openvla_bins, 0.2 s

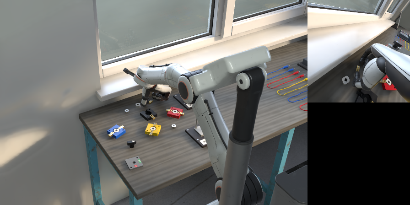R -16 -5 1913, -18 70 69, 62 -47 63, 21, tips 24 37 155, 24 97 157, 9 62 105, -14 57 94, -30 55 85. Base. Camera 1128, 0 -81 -59

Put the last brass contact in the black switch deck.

127 130 130 127 129 128 40 128 128 128 128 128 128 128 128 128 128 128 128 128 128 128 128 128 128
